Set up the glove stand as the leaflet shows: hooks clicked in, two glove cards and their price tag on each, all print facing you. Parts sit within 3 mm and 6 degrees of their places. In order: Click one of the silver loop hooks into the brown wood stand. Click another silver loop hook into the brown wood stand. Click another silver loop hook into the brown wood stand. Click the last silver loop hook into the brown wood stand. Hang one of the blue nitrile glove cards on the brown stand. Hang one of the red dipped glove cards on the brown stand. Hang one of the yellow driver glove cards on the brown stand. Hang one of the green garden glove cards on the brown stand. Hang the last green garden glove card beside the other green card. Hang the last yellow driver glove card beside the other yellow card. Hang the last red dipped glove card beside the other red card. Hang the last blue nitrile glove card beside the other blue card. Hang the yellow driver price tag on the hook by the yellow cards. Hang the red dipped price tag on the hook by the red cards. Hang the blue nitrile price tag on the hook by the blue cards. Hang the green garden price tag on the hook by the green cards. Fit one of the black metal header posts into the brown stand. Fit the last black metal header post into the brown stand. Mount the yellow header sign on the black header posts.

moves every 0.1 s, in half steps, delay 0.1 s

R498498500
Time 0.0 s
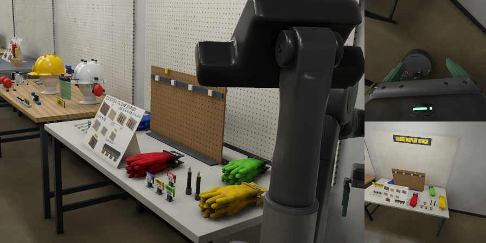C515 R618621481500600500596500471110e557531418

R498496500
R498488498e500488500
R498474498e500474500
R498462498e500462500
R498454500e500458500
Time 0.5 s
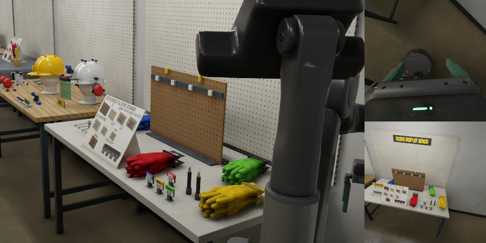C515 R617617481500600500596500471110e557529418

R500446500e498456498
R500450500e498458498
R498456498e500460500
R498458498e500460500
R498460500e500458500
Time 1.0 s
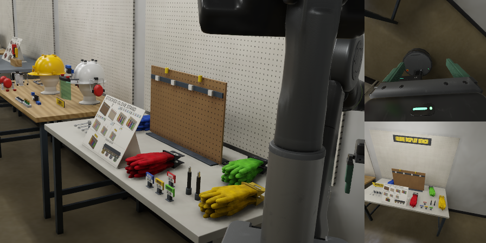C515 R617604481500600500596500471110e557518417

R500460500e500458500
R500458500e500458500
R498456498e500458500
R498456498e500458500
R498458500e500458500
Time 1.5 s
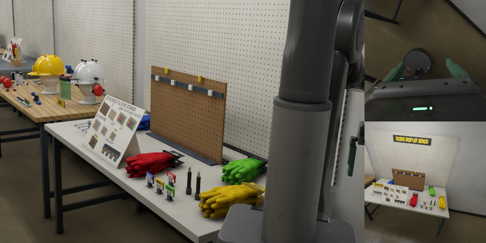C515 R618593481500600500596500471110e557506417

R498458500e500458500
R498458500e500458500
R498458498e500458500
R500458498e500458500
R500462498e502458500
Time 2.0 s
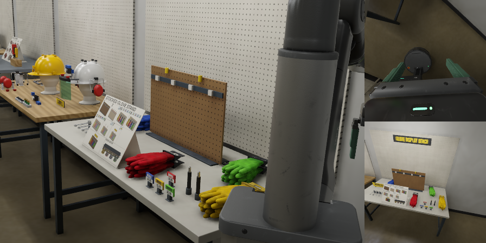C515 R617582481500600500596500471110e557495417

R498472500e501460504
R498484500e502476502
hold
hold
R498498498
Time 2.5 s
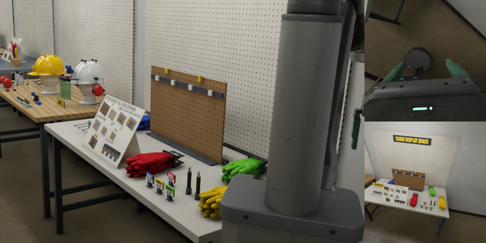C515 R618577481500600500596500471110e557488418

hold
hold
B500501500
B501503499
B503506498
B504510497
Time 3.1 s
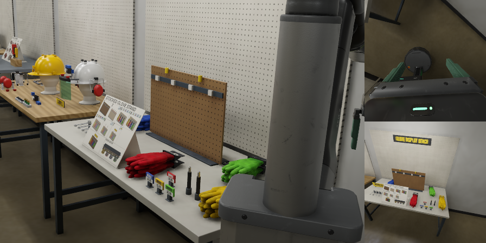C515 R617577481500600500596500471110e556488418

B506513496
B507516495
B509520494
B510523493
B511526492
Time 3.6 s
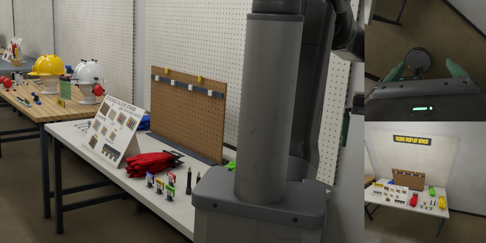C515 R612577486500600500595500469110e551488423

B512529491
B514533490
B516535489
B517538489
B518541488
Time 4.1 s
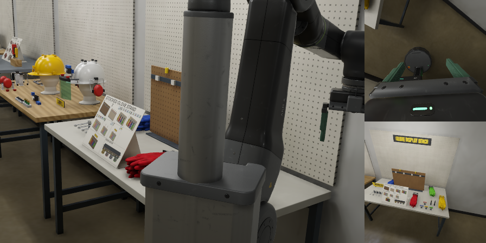C515 R602577495500600500594500466110e539488434

B519544487
B520546485
B521549485
B523551484
B524553484
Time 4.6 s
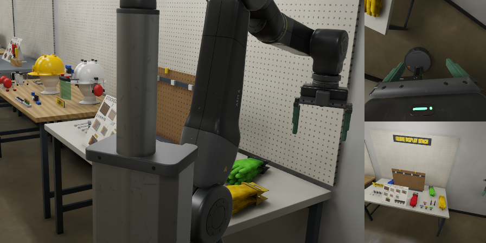C515 R587577509500600500592500461110e522488451

B525555483
B525558482
B526560482
B527562481
B529563481
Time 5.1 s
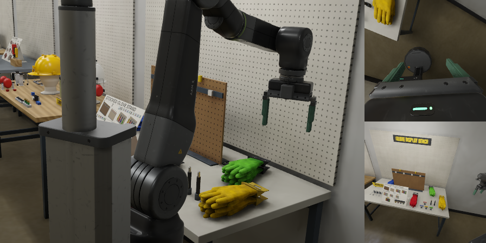C515 R570577528500600500589500455110e502488474

B529564480
B529565480
B530567479
B531568479
B531569479
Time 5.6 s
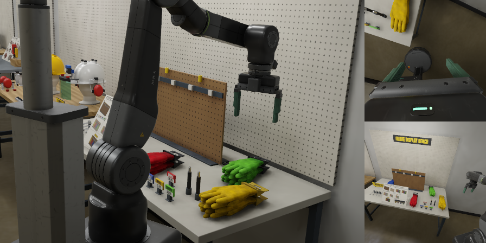C515 R553577551500600500585500448110e481488502

B531570479
B531571478
B532571478
B532571478
B532571478
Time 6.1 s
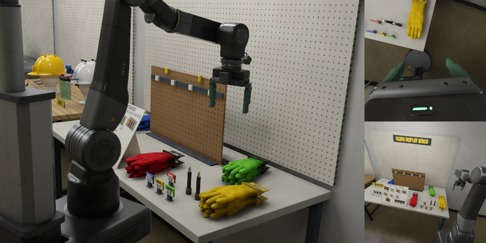C515 R536577577500600500581500441110e460488534

B532571478
B532571479
B531570479
B531570478
B531569478
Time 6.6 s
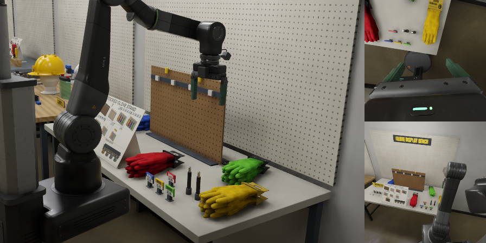C515 R521577605500600500576500435110e442488568

B531569479
B530567480
B530566480
B529565480
B528564480
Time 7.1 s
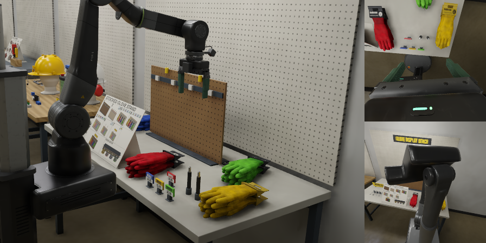C515 R509577632500600500571500429110e427488602

B528562481
B527561482
B526559482
B525557482
B524554483
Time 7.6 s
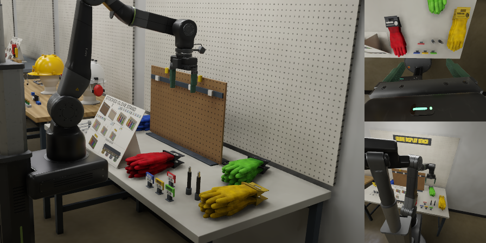C515 R500577658500600500566500425110e416488634

B523552484
B522550485
B521548485
B520545486
B519542487
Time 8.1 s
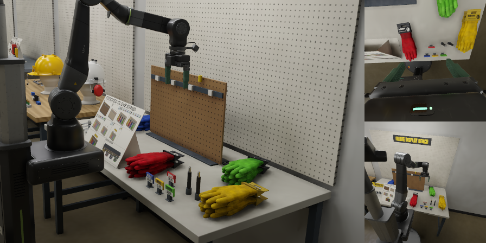C515 R494577679500600500561500421110e409488660

B518540488
B516537489
B515534490
B513531491
B512528491
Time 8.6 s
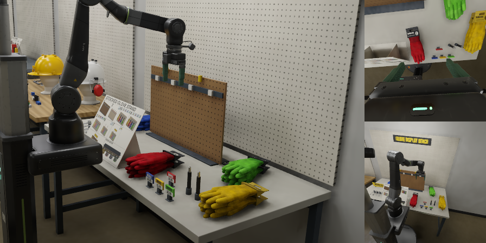C515 R490577695500600500558500418110e404488681

B511524492
B509521493
B508518495
B506515496
B505512497
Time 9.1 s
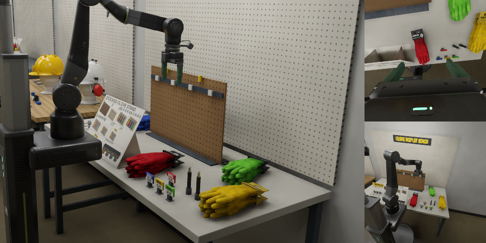C515 R489577705500600500556500417110e402488693

B503509497
B502505498
hold
hold
hold
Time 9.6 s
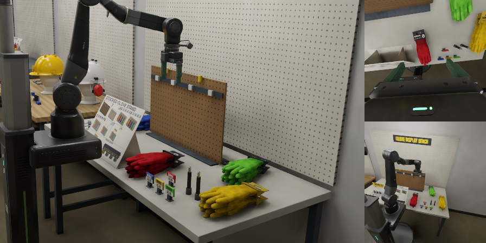C515 R488577707500600500555500417110e401488697

hold
hold
E488500
E462501
E432502
E413503
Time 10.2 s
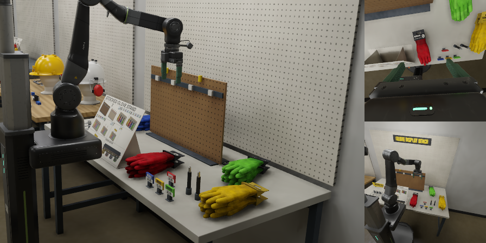C515 R488577707500600500555500417110e401488697

E415503
E440503
hold
hold
hold
